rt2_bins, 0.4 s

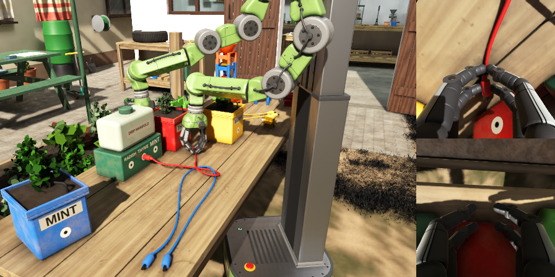R 561 -116 41, -9 5 -99, -43 -90 -1, 26, tips 18 -21 147, 18 21 146, -18 22 147, -18 -21 146. L 371 33 19, 7 2 -100, 97 25 7, 0, tips 19 7 148, 18 -6 148, -18 -12 146, -18 15 145. Base. Camera 398 1189 542, -7 -92 -38, -100 7 -1

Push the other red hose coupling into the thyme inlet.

0 128 128 128 128 128 128 202 128 128 128 128 128 128 128 128 128 128 128 128 123 131 165 128 128 139 255 128 128 128 128 128 128 128 128 128 128 128 128 128 128 128
